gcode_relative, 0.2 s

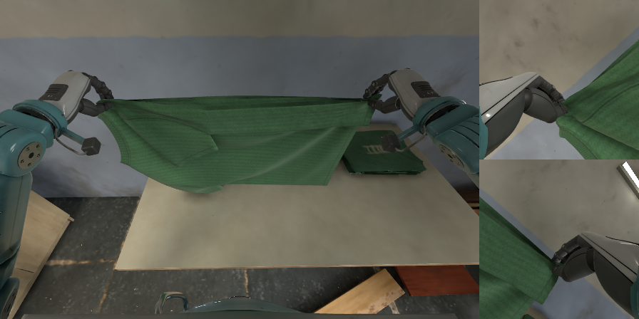R 509 -312 458, 71 1 -71, 71 0 71, 0, tips 13 43 122, 24 56 125, 3 59 126. L 502 309 457, 71 1 -71, -71 -1 -71, 0, tips 16 -42 122, 20 -57 125, 5 -57 125. Base. Head 0 49. Camera 108 0 700, 66 0 -75, 0 -100 0

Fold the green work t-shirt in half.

T1 G91 G1 X1.3 Y0.3 Z26.8 A0.0 B-3.6 C0.0 S0.0
T2 G91 G1 X2.4 Y0.6 Z27.9 A-0.1 B-3.6 C-0.1 S0.0
